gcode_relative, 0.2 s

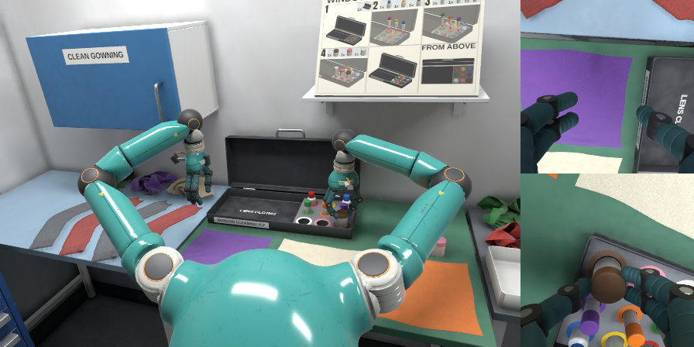R 509 -192 79, 1 2 -100, -22 98 2, 28, tips 0 -23 145, 12 21 146, -12 23 147. L 472 237 168, 0 0 -100, 98 -22 0, 59, tips 0 39 145, 12 -38 147, -12 -37 146. Base. Camera -530 -111 698, 90 14 -42, 12 -99 -8

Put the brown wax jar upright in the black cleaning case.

T1 G91 G1 X0.1 Y-0.2 Z-6.1 A0.0 B0.0 C0.0 S13.6
T2 G91 G1 X0.0 Y0.0 Z0.0 A0.0 B0.0 C0.0 S59.7
